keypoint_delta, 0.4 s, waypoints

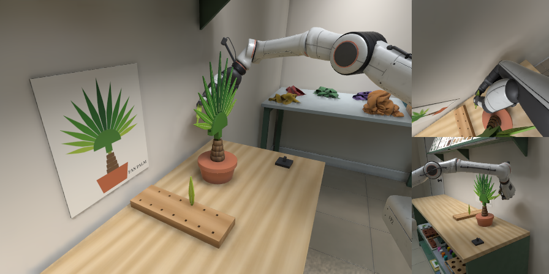R -19 257 915, -55 44 -71, -39 62 68, 0, tips 22 56 176, 24 75 178, 9 64 89, -14 60 79, -31 60 72. Base. Camera 1315, 0 40 91, 100 1 0

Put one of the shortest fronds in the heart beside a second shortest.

R591569543489419485477412481t502516495i502485494m500500500r500500500l501500500 B500500500
